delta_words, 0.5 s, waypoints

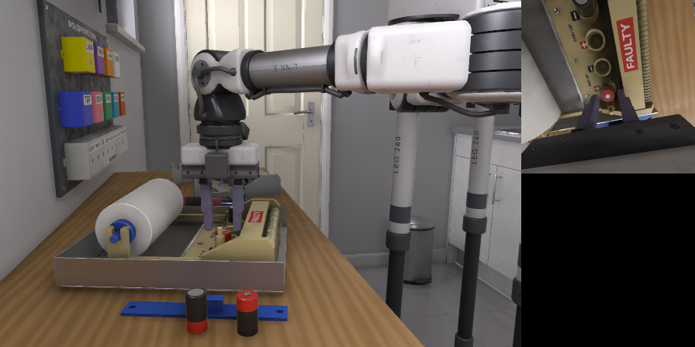R -60 197 637, 0 100 1, 100 0 -8, 33. Base. Camera 278, 0 19 98, 100 1 0

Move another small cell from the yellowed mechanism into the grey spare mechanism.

R down 16 close 7 B500500500
